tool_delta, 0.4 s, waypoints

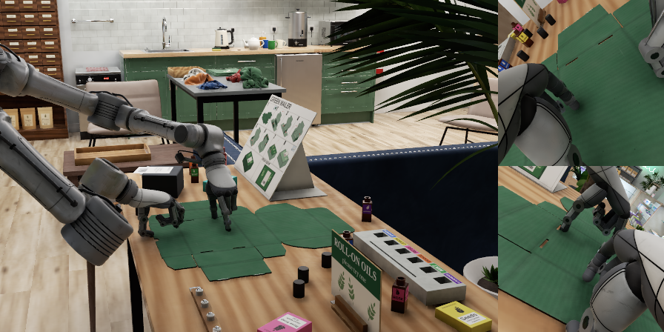R -222 559 1453, 18 97 18, 93 -23 28, 35, tips 13 13 122, 17 81 123, 6 47 80, -11 44 71. L -82 554 1512, 2 100 0, -44 1 90, 59, tips 10 1 134, 15 -100 136, 7 -48 69, -11 -46 61. Base. Camera 571, 0 26 97, 100 1 0

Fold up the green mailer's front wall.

R500510495499500500485t503519499i499500500m500500500r500500499 L503503520499502499485t501489501i502507501m500500500r500500500 B500500500
